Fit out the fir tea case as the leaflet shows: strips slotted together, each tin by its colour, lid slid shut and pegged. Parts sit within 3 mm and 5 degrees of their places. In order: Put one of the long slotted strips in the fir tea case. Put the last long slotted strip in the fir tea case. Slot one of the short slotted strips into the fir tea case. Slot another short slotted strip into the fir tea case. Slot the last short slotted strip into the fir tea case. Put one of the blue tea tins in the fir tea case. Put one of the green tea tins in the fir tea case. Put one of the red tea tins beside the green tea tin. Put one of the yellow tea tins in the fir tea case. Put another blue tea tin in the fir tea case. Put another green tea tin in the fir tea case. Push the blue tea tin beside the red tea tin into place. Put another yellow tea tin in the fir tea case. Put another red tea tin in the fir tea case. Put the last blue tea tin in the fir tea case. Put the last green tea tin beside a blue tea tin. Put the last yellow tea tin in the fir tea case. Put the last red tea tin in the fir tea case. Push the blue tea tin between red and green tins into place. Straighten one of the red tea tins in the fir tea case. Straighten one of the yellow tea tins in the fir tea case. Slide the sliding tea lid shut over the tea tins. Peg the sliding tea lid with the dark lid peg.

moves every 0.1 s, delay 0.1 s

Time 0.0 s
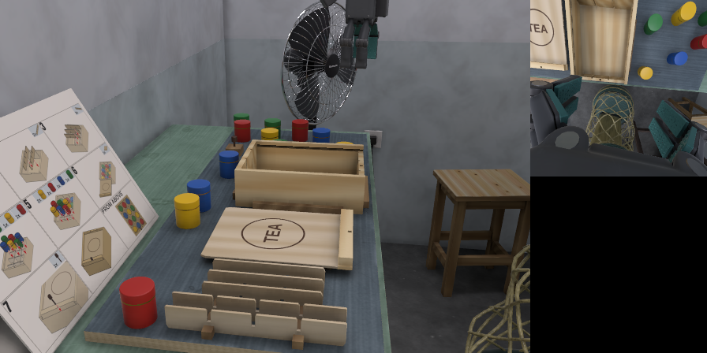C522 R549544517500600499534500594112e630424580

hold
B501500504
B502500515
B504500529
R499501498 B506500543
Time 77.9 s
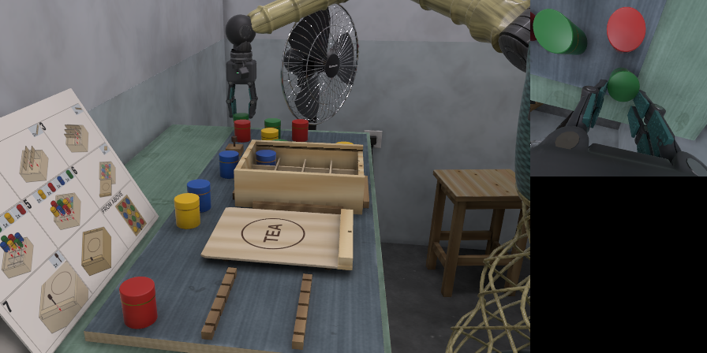C522 R482597617500600499401500515045e590500652

R500500500501500500490
R500500500500500500500
hold
hold
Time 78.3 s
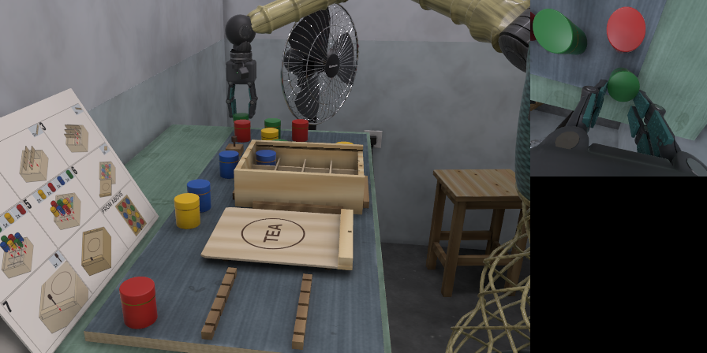C522 R482597617500600500401500514045e590500652

hold
R500493499
R500485499
R501473499
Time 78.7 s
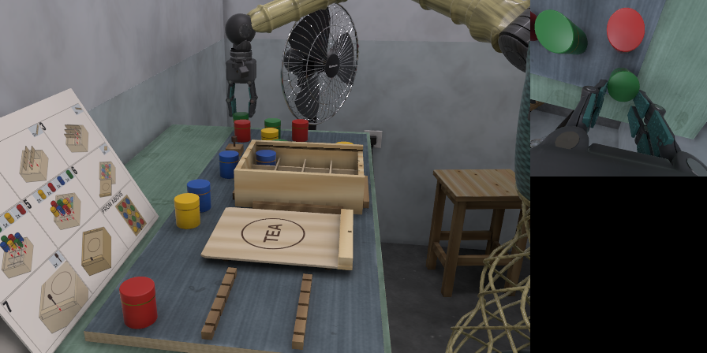C522 R482595617500600500401500515045e591500652

R502464499e508493502
R501458495500501500500e508491501
R502457489500502500500e504488498
R504464474500504500500e500484494
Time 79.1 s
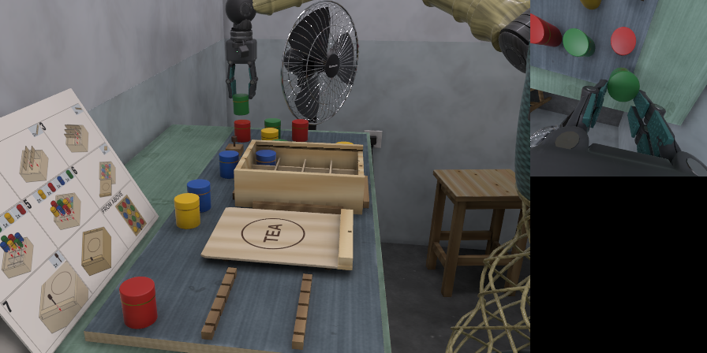C522 R482580616500600500401500515045e594496653

R506475460500507499500e495481490
R507487450500509499500e490481487
R508495446500510500500e488482486
R509498445500510500500e486483484
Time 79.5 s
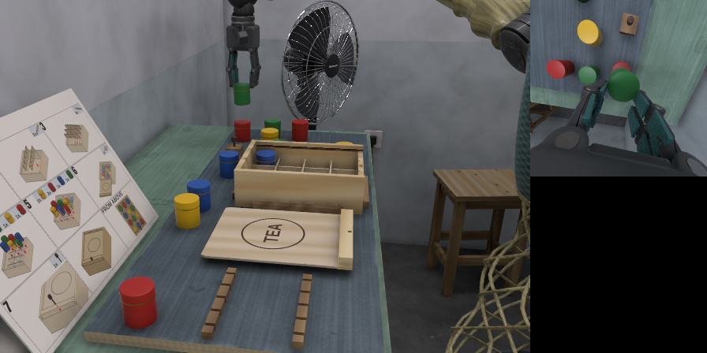C522 R485571599500600500404500526045e592489649

R508499446499510500500e484482482
R508500446499510500500e483482480
R508500445499510500500e482482478
R508500445499510500500e482482476
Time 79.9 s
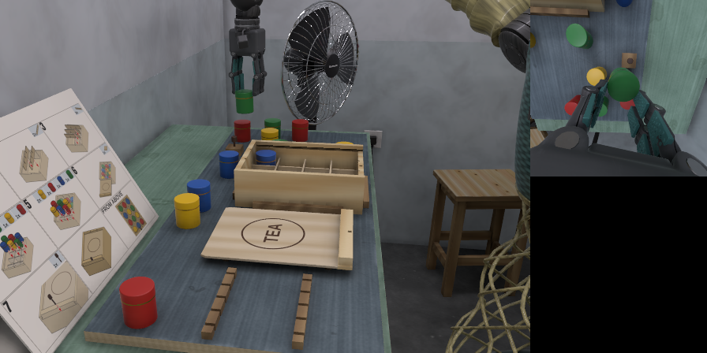C522 R489571575500600501409500541045e586480641

R508499445499510500500e481482474
R508499445499510500500e481482473
R508500446499510500500e480482470
R508500446499510500500e480482468
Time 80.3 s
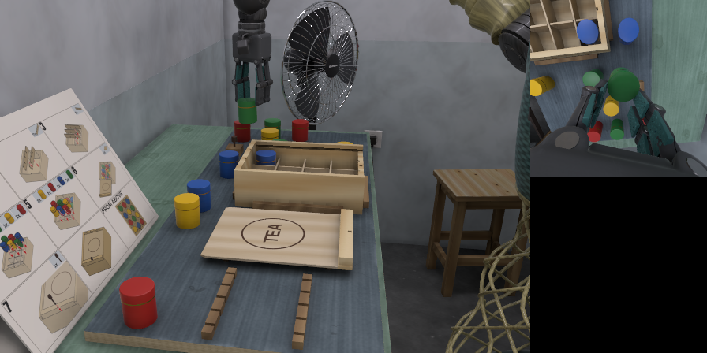C522 R492571552500600500416500554045e577472629

R508500445499510500500e480483466
R508500444499510500500e480484464
R508499445499510500500e481484462
R508499445499510500500e482485461
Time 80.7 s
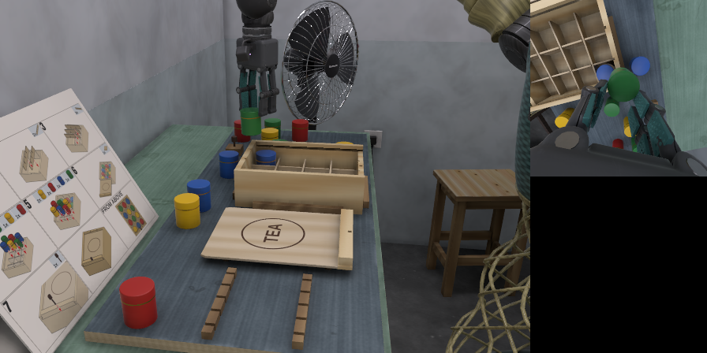C522 R496570529501600500425500566045e569464614

R508500446499510500500e483487460
R508502448499510500500e484488459
R507503452499509500500e486490462
R505505463499506500500e488495470
